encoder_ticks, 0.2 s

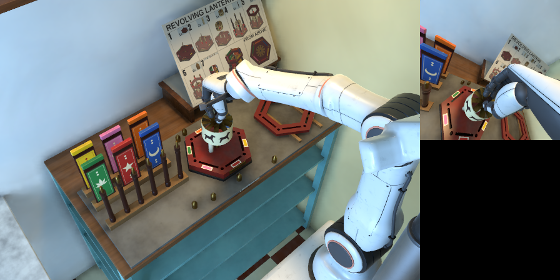R joints 2 -3 120 -31 29 24, 611 -41 205, 6 -4 -100, 96 -27 7, 11, tips 21 50 176, 34 79 177, 8 86 178, -14 57 83, -30 54 77. Torso joints 483. Base. Camera -92 539 1129, 52 -41 -75, -64 -77 -2
2073,2009,3419,1694,2377,2319,11,21,50,176,34,79,177,8,86,178,-14,57,83,-30,54,77,483,0,0,2048

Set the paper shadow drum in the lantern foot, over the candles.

2073,2009,3418,1694,2377,2318,29,21,41,177,34,91,178,9,92,178,-14,56,88,-30,55,81,483,0,0,2048
